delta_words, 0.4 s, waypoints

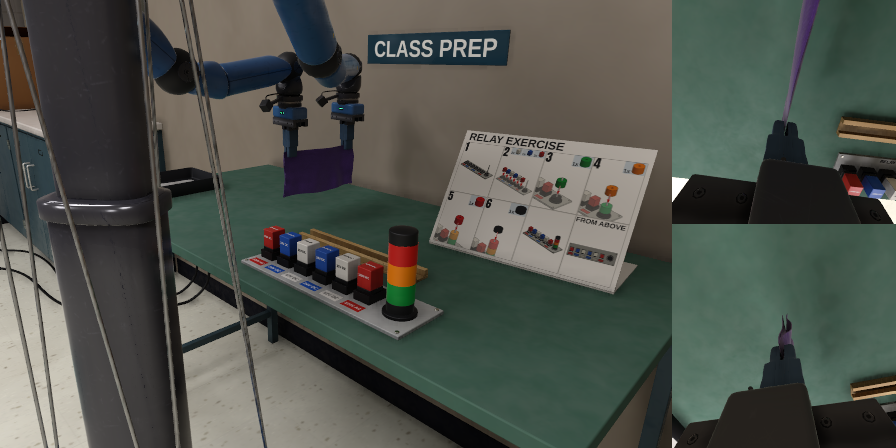R 33 246 1496, -1 100 1, 65 1 -76, 3. L -123 245 1361, -1 100 1, 65 1 -76, 2. Base. Camera 436, 0 31 95, 100 -1 0

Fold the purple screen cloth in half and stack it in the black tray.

R left 55 down 1 near 2 tipaway 2 ccw 1 tipleft 2 open 1 L left 53 down 2 near 4 tipaway 1 ccw 1 tipleft 2 B500500500
